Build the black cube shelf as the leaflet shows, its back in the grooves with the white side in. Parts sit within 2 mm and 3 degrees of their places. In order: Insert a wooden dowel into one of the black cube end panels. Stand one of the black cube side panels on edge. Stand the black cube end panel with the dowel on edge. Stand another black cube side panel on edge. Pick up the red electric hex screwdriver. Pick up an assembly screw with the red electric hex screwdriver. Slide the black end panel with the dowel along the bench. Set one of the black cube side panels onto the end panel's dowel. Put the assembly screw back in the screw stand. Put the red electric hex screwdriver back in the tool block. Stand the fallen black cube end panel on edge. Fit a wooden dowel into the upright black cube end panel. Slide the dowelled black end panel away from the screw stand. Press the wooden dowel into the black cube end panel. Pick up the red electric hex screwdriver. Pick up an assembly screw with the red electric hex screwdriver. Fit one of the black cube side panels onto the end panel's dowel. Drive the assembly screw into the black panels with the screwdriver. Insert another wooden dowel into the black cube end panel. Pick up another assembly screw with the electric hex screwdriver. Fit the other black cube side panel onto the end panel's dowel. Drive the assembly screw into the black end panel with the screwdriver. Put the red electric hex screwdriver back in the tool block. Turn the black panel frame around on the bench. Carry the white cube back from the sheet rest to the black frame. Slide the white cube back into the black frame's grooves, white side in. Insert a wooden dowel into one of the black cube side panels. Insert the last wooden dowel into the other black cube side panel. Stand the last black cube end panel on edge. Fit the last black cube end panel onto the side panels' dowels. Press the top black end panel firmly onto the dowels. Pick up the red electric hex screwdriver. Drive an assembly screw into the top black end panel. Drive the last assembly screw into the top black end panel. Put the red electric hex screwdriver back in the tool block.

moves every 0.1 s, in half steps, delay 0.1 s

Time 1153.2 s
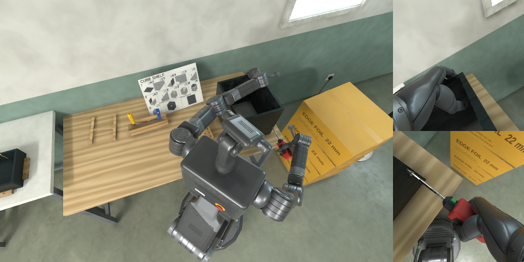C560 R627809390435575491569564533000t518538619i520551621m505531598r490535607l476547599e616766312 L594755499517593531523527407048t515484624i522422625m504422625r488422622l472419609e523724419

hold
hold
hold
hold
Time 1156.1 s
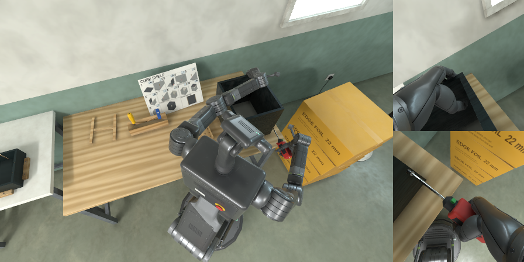C560 R627809391435575491569564533000t518538619i520551621m505531598r490535607l476547599e615766312 L594755499517593531523527406048t515484624i521422625m504421625r488422622l473419609e523724419

hold
R489492514
R487492516
hold
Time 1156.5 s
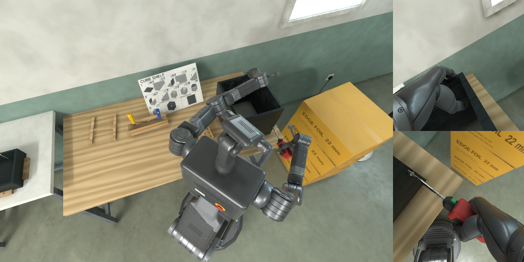C560 R627809391435575491569564533000t518538619i520551621m505531598r490535607l476547599e615766313 L594755499517593531523527407048t515484624i522422625m504421625r488422622l473419609e523724419

Li499526494
hold
R489492514 Ll500502500
hold
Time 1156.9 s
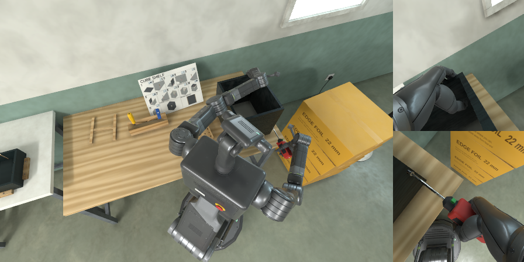C560 R627809391435575491569564533000t518538619i520551621m505531598r490535607l476547599e615766313 L594755499517593531523527407048t515484624i521421625m504421625r488422622l473419609e523724419

hold
R489492517 Lm499501500
Ll500501501
hold
Lm500501500
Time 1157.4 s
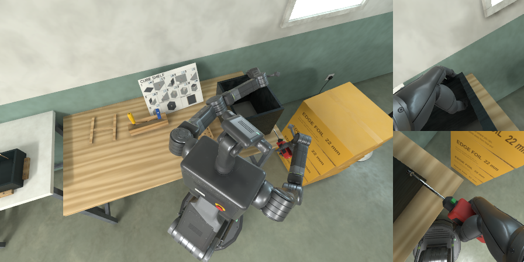C560 R627809392435575491569564533000t518538619i520551621m505531598r490535607l476547599e615766313 L594755499517593531523527406048t515484624i521421625m503421625r488422622l472419609e523724419

Li499527493
R487492516
hold
Lm501501500
